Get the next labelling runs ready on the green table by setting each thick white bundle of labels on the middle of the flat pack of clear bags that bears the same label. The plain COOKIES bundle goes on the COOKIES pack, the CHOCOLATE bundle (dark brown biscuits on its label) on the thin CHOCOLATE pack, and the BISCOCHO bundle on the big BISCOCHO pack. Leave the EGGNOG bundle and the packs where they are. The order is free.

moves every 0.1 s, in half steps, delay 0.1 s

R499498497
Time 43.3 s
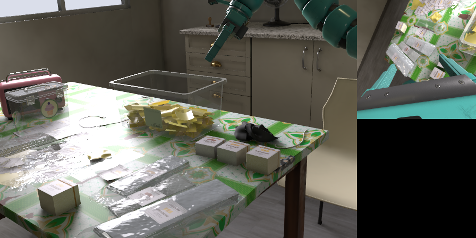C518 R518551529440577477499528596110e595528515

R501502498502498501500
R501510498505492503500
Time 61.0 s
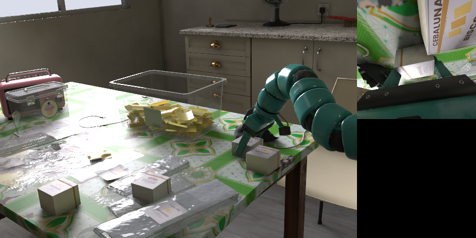C518 R545625543465589530434500425072e576579470

R499500497500500500490
hold
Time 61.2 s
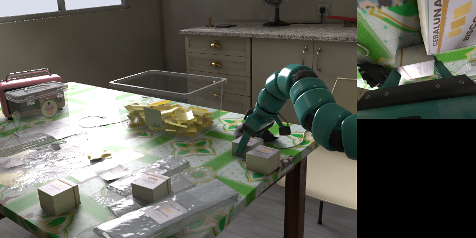C518 R545625543465589530434500425072e576579470

hold
R499484497
R499466497
R496444495
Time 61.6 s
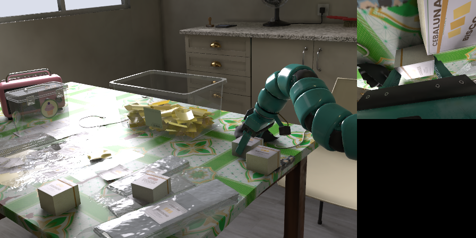C518 R545622543465589530434500425072e576577470

R488432492
R464428482
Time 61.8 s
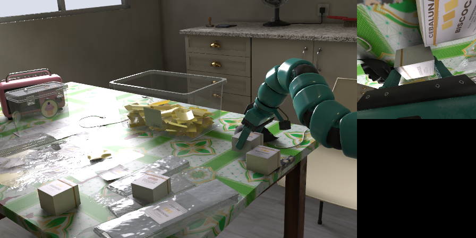C518 R545618542465589530434500425072e574574470

R439432474
R419448465500502500500
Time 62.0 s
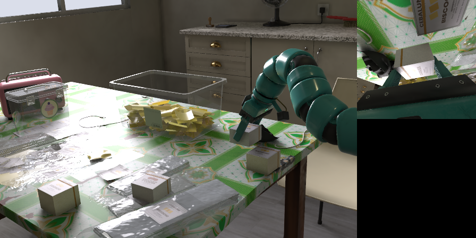C518 R538609540466589530434500425072e570570469

R408464460
R404478456502502501500
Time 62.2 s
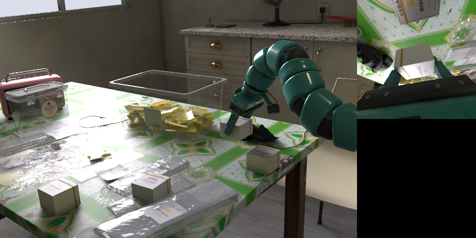C518 R531606537466589530433500425072e566567467

R402486455501504503500
R399492456
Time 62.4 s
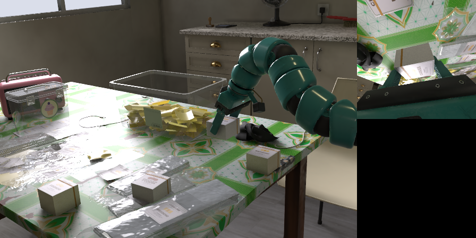C518 R521604533467589531433500426072e562565464

R401494456501502503500
R402498455499502502500
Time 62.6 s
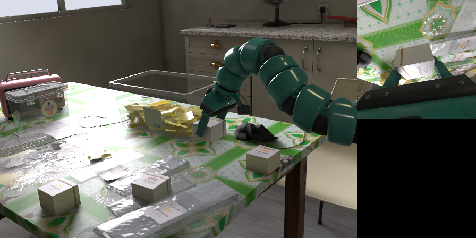C518 R508604527467589531432500427072e559564464

R402500455501504503500
R401500456
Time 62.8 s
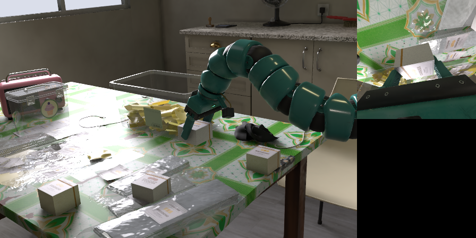C518 R500604524468589531431500428072e555563464

R406506455
R417510460499500502500
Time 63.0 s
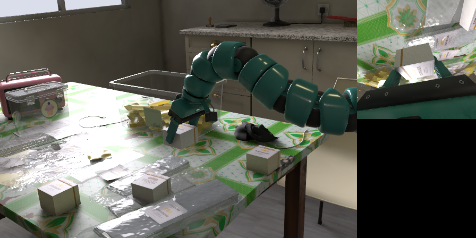C518 R490605519468589532430501428072e552561466

R426514465
R440514472
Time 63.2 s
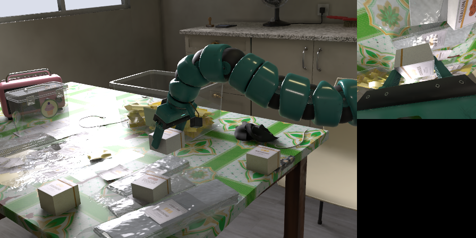C518 R481607516468589532430501429072e549559469

R454516476
R468518484
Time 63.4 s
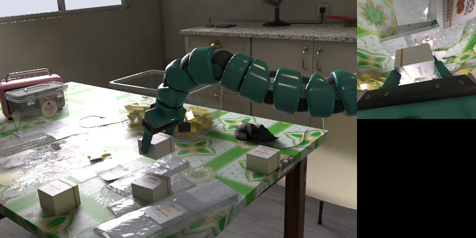C518 R475609513468589532430500429072e546557471

R483520489499502502500
R492510494
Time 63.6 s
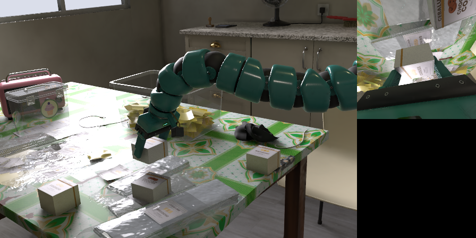C518 R472612512468589532430500429072e545557471

hold
R501496498
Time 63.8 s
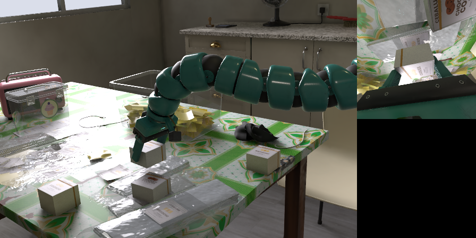C518 R472612511467589532429499429072e545558471

hold
R501498498
R501508498
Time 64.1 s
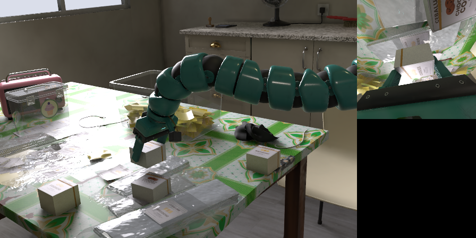C518 R472612512467589532429499429072e545558471

R499518497
R499522497
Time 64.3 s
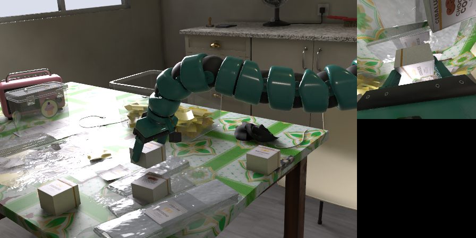C518 R472614512467589532429499429072e545559471

R502520496
R502518496
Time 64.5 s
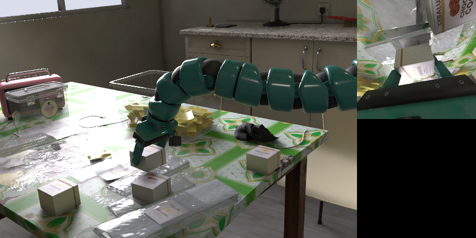C518 R471617512467589532429499429072e545560471

R502516496
R499512497
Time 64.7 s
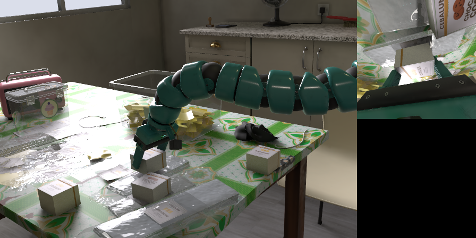C518 R472618512467589532429499429072e545561471

R501506498
R501502498
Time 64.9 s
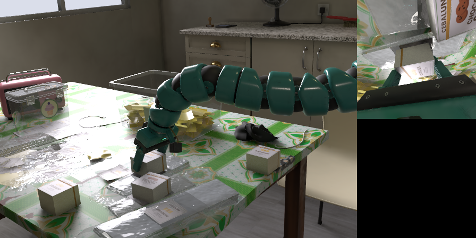C518 R471620512467589532429499429072e545561471

hold
hold
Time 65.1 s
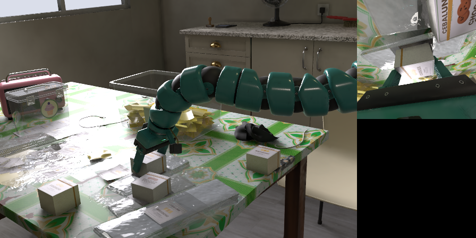C518 R472620512467589532429500429072e545561471

R501500498500500500528
hold
hold
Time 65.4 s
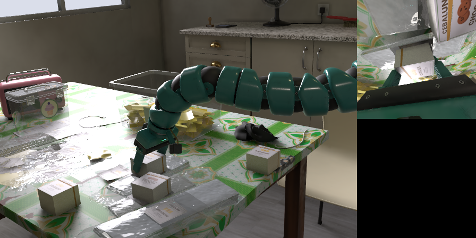C518 R472620512467589532429500429072e545561471

hold
hold
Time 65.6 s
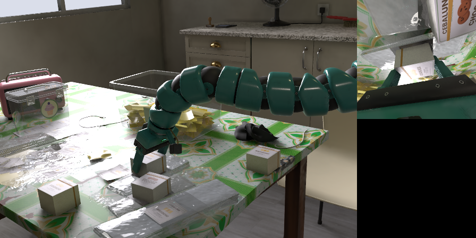C518 R472620512467589532429500429100e545562471

hold
hold
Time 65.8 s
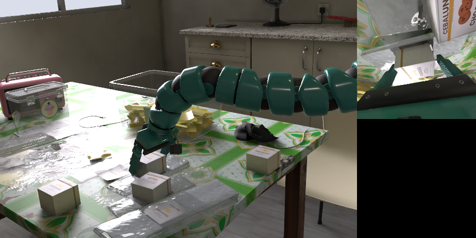C518 R472620512467589532429500429100e545562471

hold
R502482496500500500510
R505464496
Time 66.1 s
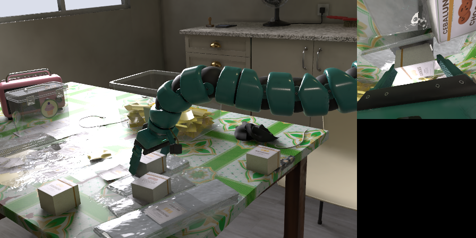C518 R472618512467589532429499429100e545561471

R511444492
R520434488
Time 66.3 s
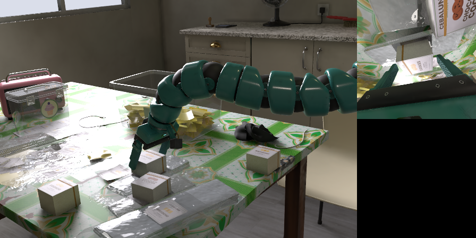C518 R473612511467589532430499429110e545560469

R542428488
R570436491501498498500
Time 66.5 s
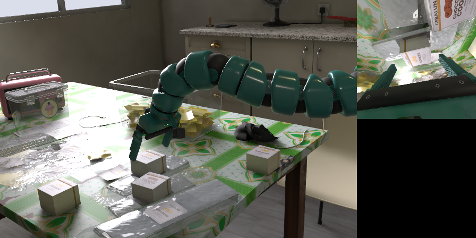C518 R478604510466589532430499429110e547559465

R590452494
R603474496499500497500
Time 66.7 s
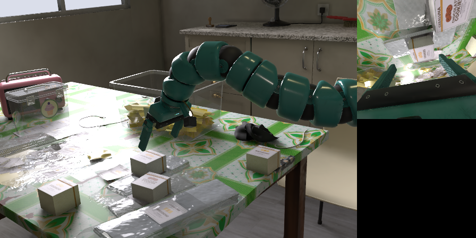C518 R488600510465588532431499428110e551559458

R610490495498500495500e531498435
R613496499499500493500
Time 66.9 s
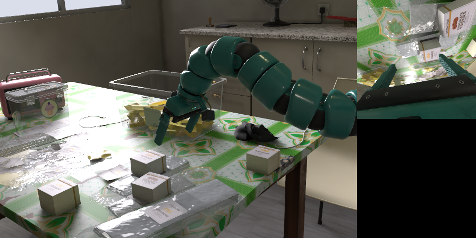C518 R497599509466589531431498428110e554559451

R610500500499498493500
R606506498498498495500
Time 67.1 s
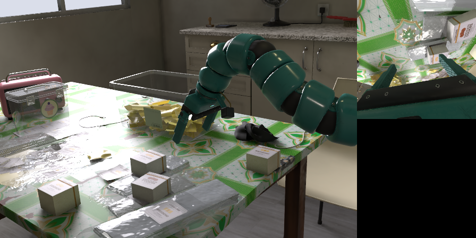C518 R509599510467589530431499427110e557559445

R604508499498500495500
R606510498496500494500
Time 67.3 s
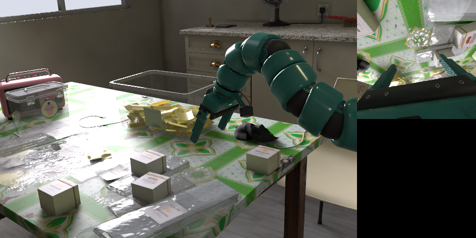C518 R522600510467590529432499427110e559558442

R606508498498498495500
R607510501500498496500e521532502
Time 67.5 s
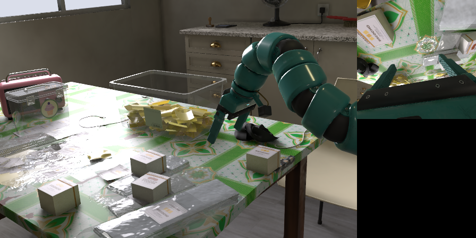C518 R531601510467590528432498426110e562558440

R605514502498498495500e522534514
R593514502e522520514
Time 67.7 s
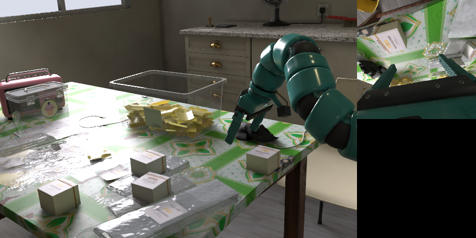C518 R542602510468591528433499426110e564562441

R580516501498498495500e520506505
R568518503e518508509
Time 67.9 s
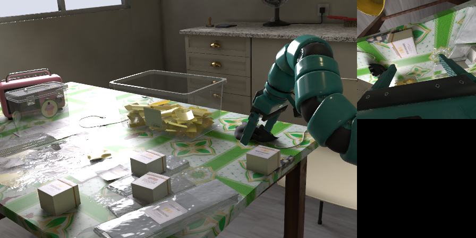C518 R552604511469591527434499425110e566563442

R550520503
R533522506
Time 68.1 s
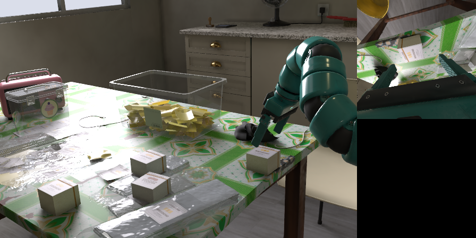C518 R556606511469591527434499425110e568564443

R517516502
R504506500
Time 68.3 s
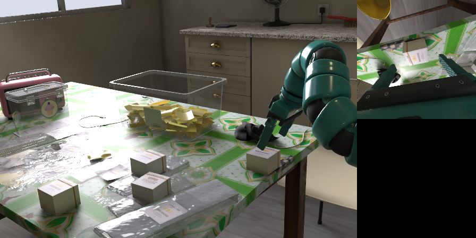C518 R558608512470592526434499425110e569566443

hold
hold
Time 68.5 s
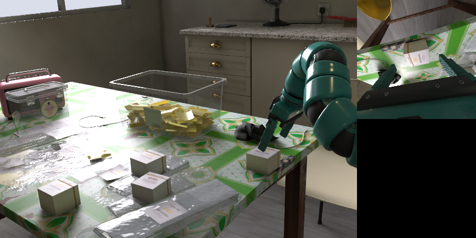C518 R558608512470592526434500425110e569566443

R501498498
R498504499
R492516503
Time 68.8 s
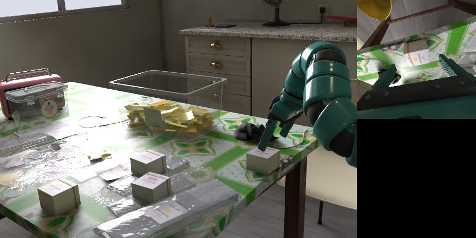C518 R558609512470592527433500425110e569566443

R487530507
R485540508e512532504
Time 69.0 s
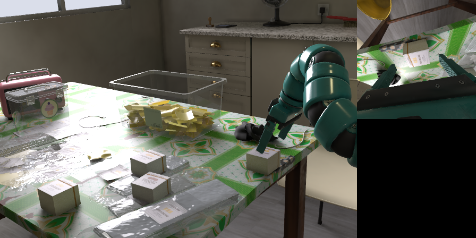C518 R557612513470592527433500425110e570567443

R485544508e513540505
R485542508e512538506
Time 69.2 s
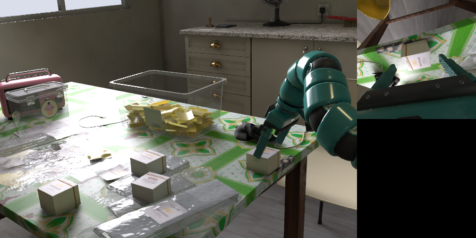C518 R555617514470592526433500425110e571571444

R487534509e513536509
R490530506e512532508
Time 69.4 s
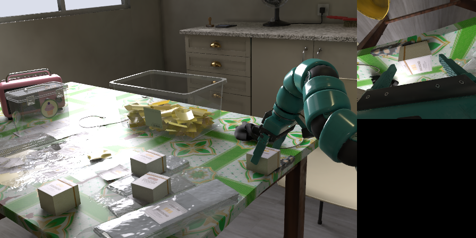C518 R553621516470592527433500425110e572575445

R492526503500500500460e509522505
R493520501500500500460
